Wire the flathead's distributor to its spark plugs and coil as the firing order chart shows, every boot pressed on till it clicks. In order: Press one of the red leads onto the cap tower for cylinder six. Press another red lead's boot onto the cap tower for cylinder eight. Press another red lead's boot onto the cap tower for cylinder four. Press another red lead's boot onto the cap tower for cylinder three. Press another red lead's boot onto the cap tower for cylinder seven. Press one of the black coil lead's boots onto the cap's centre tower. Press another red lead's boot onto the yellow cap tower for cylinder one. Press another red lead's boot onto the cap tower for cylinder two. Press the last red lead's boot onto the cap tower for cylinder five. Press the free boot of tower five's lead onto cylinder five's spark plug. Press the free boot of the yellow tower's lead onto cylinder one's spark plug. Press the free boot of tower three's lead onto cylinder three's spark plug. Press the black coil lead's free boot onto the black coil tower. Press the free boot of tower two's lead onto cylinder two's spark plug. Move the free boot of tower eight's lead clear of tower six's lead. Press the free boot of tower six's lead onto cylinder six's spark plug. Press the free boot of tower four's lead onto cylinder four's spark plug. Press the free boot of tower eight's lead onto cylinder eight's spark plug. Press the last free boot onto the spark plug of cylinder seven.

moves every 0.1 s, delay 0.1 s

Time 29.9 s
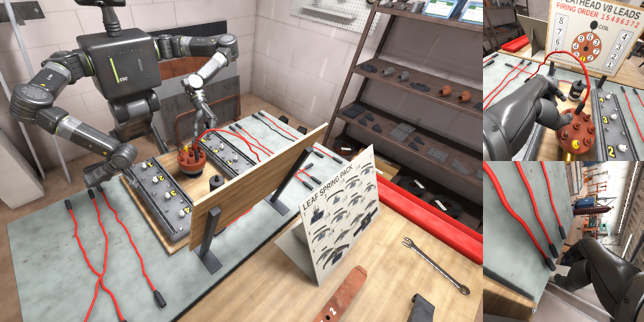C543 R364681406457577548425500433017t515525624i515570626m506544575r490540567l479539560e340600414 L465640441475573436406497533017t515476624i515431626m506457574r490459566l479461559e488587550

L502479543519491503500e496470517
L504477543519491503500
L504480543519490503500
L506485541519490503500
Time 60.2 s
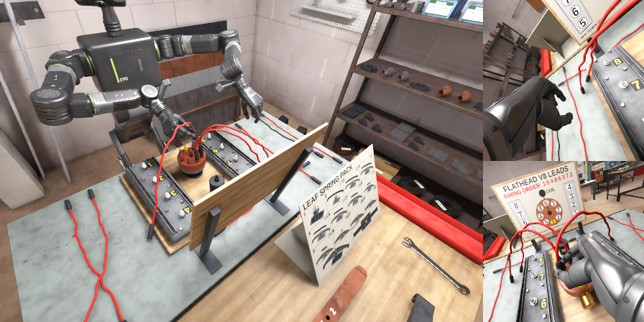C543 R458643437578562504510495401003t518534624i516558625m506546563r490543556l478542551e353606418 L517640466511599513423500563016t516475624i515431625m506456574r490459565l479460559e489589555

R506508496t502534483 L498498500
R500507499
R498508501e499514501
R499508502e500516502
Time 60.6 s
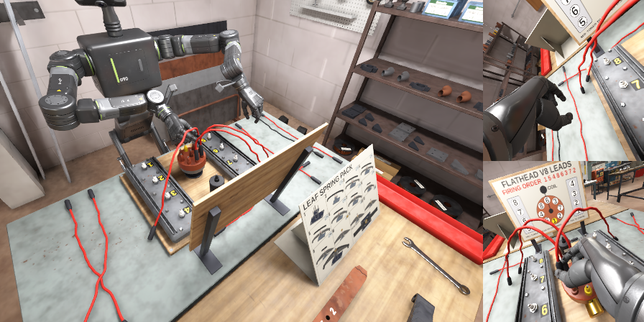C543 R461646436578562504510495401003t518534624i516558625m506546563r490543556l478542551e354611419 L516640466511599514423500563016t516475624i515431625m506456574r490459565l479460559e489589555

R499509501e500515502
R499509502
R499510502
R499508502
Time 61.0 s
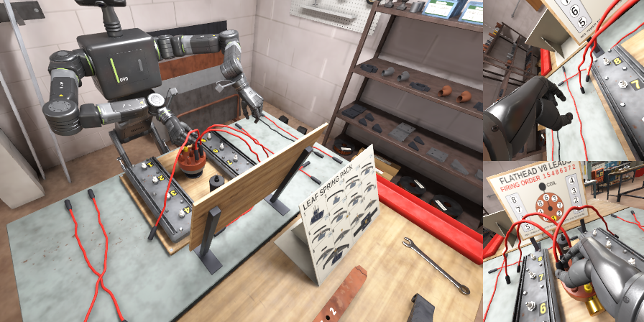C543 R461650436578562504509494401003t516534624i516559625m506546563r490543556l478542551e354615419 L516640466511599514423500563016t516475624i515431625m506456574r490459565l479460559e489589555

hold
hold
hold
R498504502
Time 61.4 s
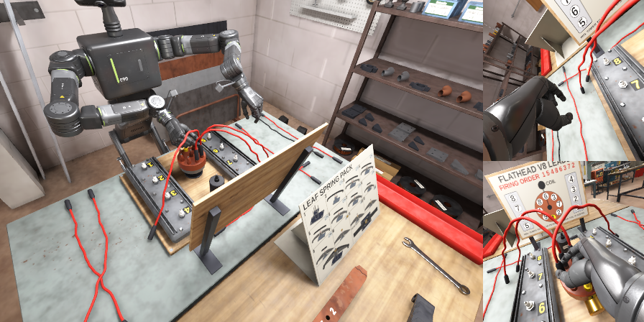C543 R461651436579562504509494401003t516534624i516559625m506546563r490543556l478542551e354616419 L516640466511599514423500563016t516475624i515431625m506456574r490459565l479460559e489589555

R498508502
R498511503
R499514503501500501500
R499513502
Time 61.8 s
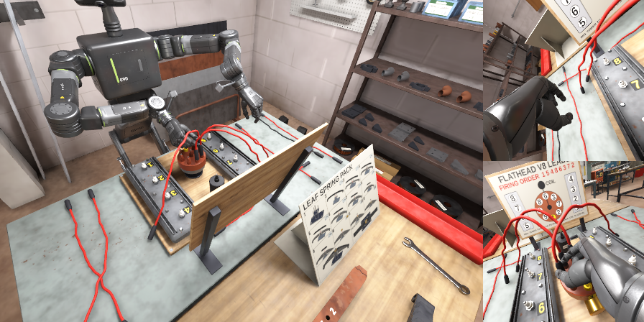C543 R461652436579561504509494401003t517534624i517559625m506546563r490543556l478542551e354617420 L516640466511599513423500563016t516475624i515431625m506456574r490459565l479460559e489589555

hold
R499509502
R499508502
R499503501
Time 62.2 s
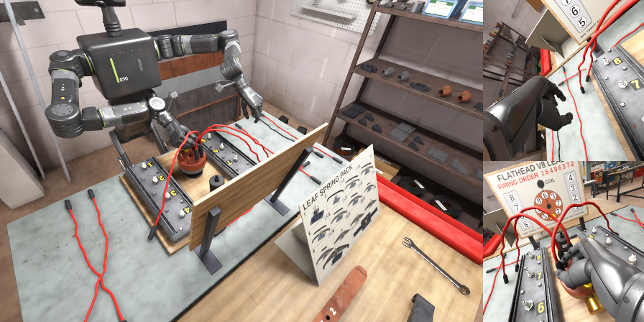C543 R461653436579561503509494401003t517534624i517559625m506546563r490543556l478542550e354618420 L516640466511599514423500563016t516475624i515431625m506456574r490459565l479460559e489589555

R499498501
R499496501e500494499
R499496501
R499496501
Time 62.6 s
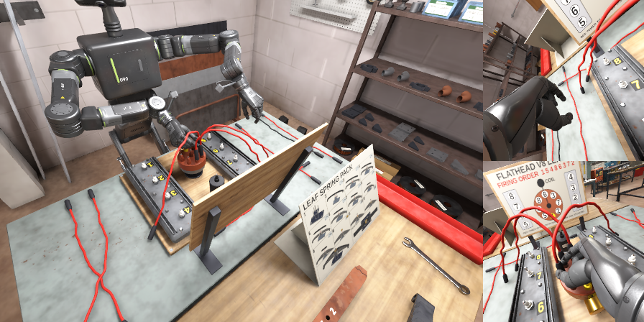C543 R461653436578562504509495401003t516534624i516559625m506546563r490543556l478542551e354616420 L517640466511599514423500563016t516475624i515431625m506456574r490459565l479460559e489589555

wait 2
R498498501t503526489i505472486
R498499501t501509498i501490497
Rt500499500i500501500
Rt500499500
Rt500499500i500501500
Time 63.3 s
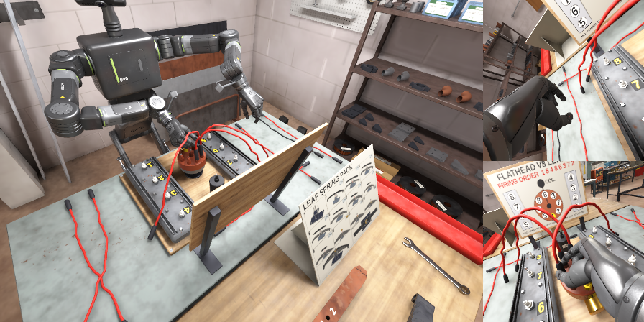C543 R461652436578562504509495401006t515532624i516561626m506546563r490543556l478542551e354616420 L516640466511599514423500563016t516475624i515431625m506456574r490459565l479460559e489589555

Rt500498500i500501500
R499500500t501495500i500505500m500500502r500499501l500499501
Rt500494500i499506499m500498506r500500503
Rt500496500m500499504r500499504l500499504
Rm500499507r500498507l501497505
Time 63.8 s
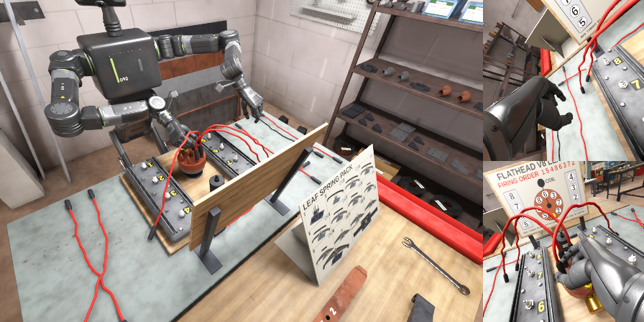C543 R461653436578562504510495401012t515527624i516565625m506544566r490542558l478541552e354616420 L516640466511599514423500563016t516475624i515431625m506456574r490459565l479460559e489589555

Rm500501504l501498506
Ri500503501m500501504r500499504
Rm500500502r500500502l500501503
R497498499m500500502r500500502l500500502
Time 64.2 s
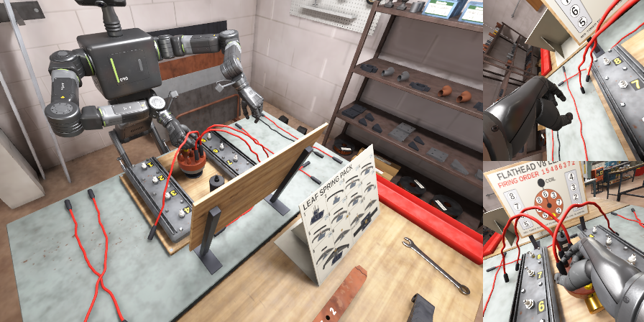C543 R461653437578562504510495401014t515526624i515566625m506545572r490540565l479539558e354616420 L516640466511599514423500563016t516475624i515431625m506456574r490459565l479460559e489589555

R489491498i499504501l500500502
R478485497500501501500t500498500i499505501m500500502
R466486494502503505500i500503500e478486490
R459491490505505509500i500500499m500499501e475484490
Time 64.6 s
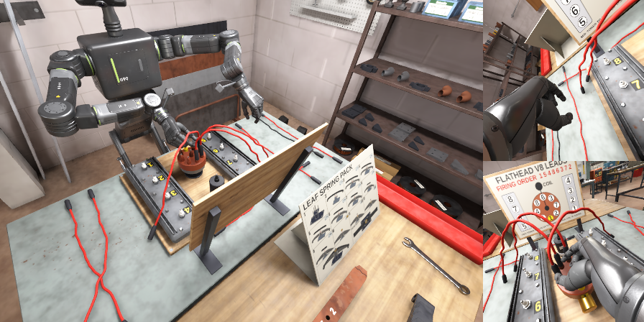C543 R453649435576564503508496400017t515525624i515571626m507544574r490540566l479539560e348613417 L516640466511599514423500563016t516475624i515431625m506456574r490459565l479460559e489589555

R457498486507508513500e476485492
R458504484507509516500i500499500e479487494
R459507484508509517500e480489495
R459508484508509517500e481491496
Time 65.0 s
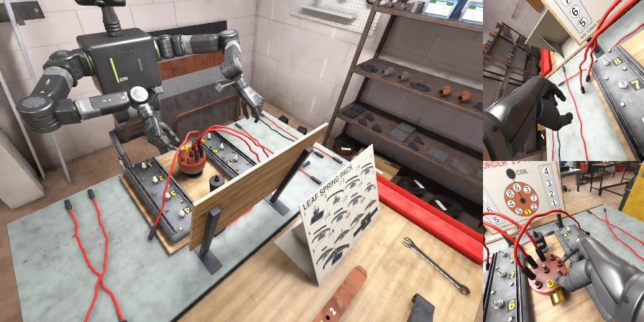C543 R435650429562578502495506400017t515525624i515570625m507543574r490540566l479539560e339608414 L516640466511599514423500563016t516475624i515431625m506456574r490459565l479460559e489589555

R459507483508510517500e483490497
R459508483508510517500e482490497
R459508483507510517500
R458508483507510517500
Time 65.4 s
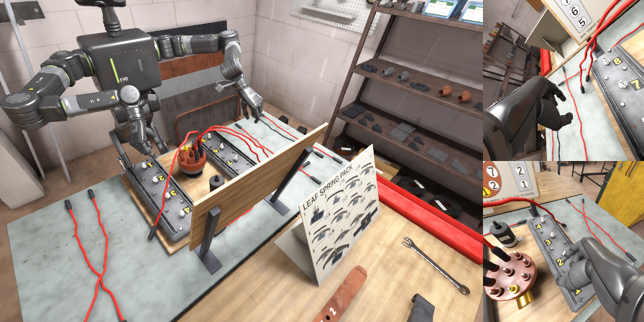C543 R418654421542590504479514403017t515525624i515570625m507543574r490540566l479539560e331604413 L516640466511599514423500563016t516475624i515431625m506456574r490459565l479460559e489589555

R460508483508510517500
R460508483508509517500
R460508483508509517500
R460508483507509517500e488497500
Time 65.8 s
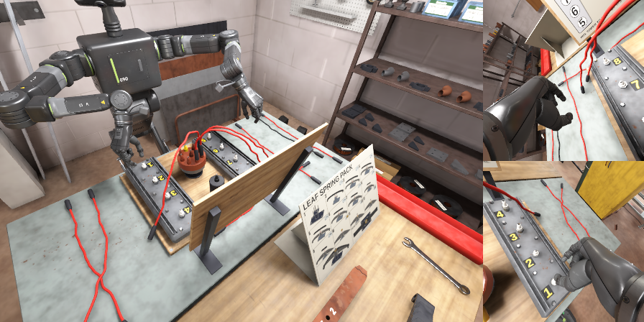C543 R400658414521597510462518409017t515525624i515570625m507543574r490540566l479539560e324604412 L516640466511599514423500563016t516475624i515431625m506456574r490459565l479460559e489589555

R460508483507510516500e488494500
R460508482507510516500e489487500
R460509483508509517500e493480501 Le499497500
R460509482508509517500e495478501
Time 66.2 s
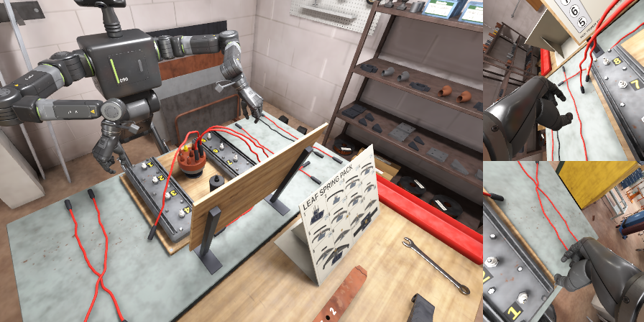C543 R383662407499598520446516417017t515525624i515570625m507543574r490540566l479539560e319599413 L516640466511598514423499563016t516475624i515431625m506456574r490459565l479460559e489589555

R460509482507509517500e500480501
R460510483507510517500e499489501
R461509483507510517500e502498500
R464515485507510517500e506507499
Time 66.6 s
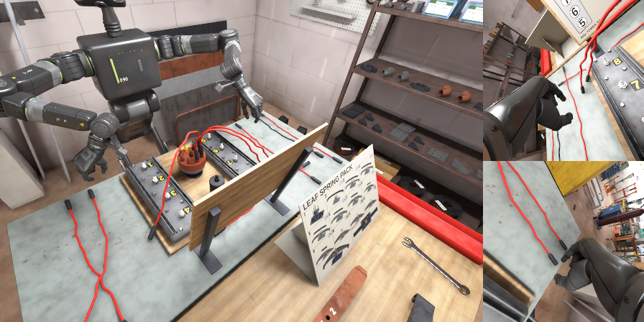C543 R366666400480593531432510427017t515525624i515570625m507543574r490540566l479539560e319594413 L516640466511599513423500563016t516475624i515431625m506456574r490459565l479460559e489588555

R473522488507509516500
R483527492507508515500
R491528496505506512500
R497523499502503507500
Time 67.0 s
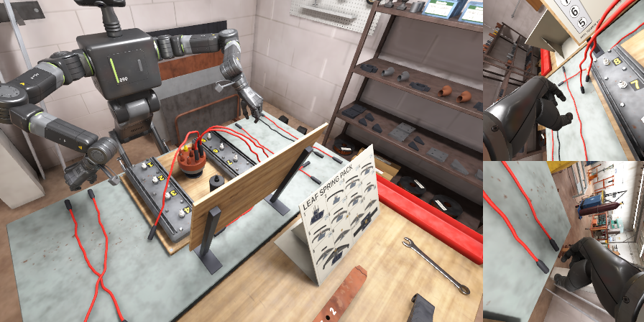C543 R357677396466583543423501436017t515525624i515570625m507543574r490540566l479539560e326601412 L516640466511598514423500563016t516475624i515431625m506456574r490459565l479460559e489589555

R500514501500502503500
R500506501
R499501501500500500500
hold
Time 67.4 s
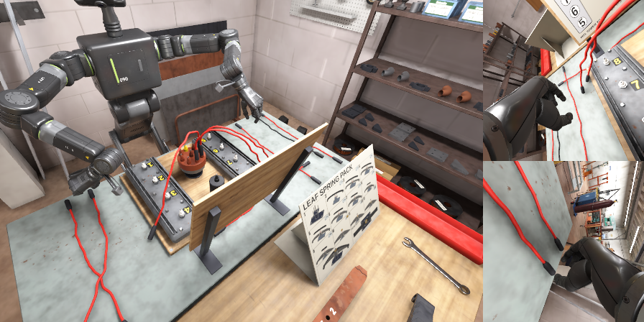C543 R357681396464582544422499438017t515525624i515570625m507543574r490540566l479539560e328604413 L516640466511598514423500563016t516475624i515431625m506456574r490459565l479460559e489589555

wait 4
R500499501
hold
R501499502
hold
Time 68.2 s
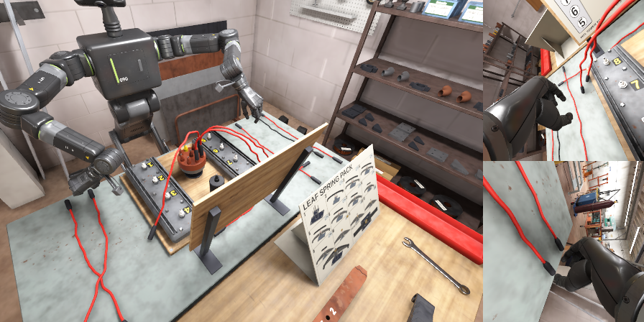C543 R357681396464582544422499437017t515525624i515570625m507543574r490540566l479539560e329604413 L516640466511598514423500563016t516475624i515431625m506456574r490459565l479460559e489589555

hold
hold
R500505501499500499500
R500511502498499498500
R500513502
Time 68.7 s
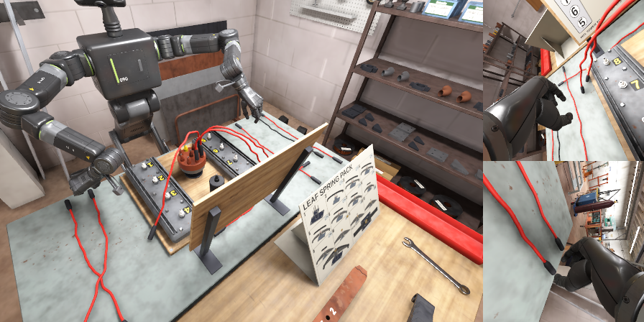C543 R358683396465583544422500437017t515525624i515570625m507543574r490540566l479539560e329605413 L516640466511598514423500563016t516475624i515431625m506456574r490459565l479460559e489589555

R500512501
R500512500
R500511501
R500506501
